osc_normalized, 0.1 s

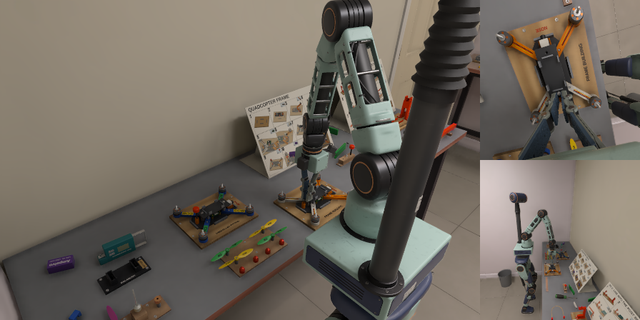R 346 -150 65, 0 0 -100, -100 1 0, 8. Base. Camera -277 664 833, 66 -54 -53, -64 -77 -1

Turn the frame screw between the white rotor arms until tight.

[0.004, -0.001, 0.000, 0.000, 0.001, -0.138, 0.89, 0.000, 0.000, 0.000]
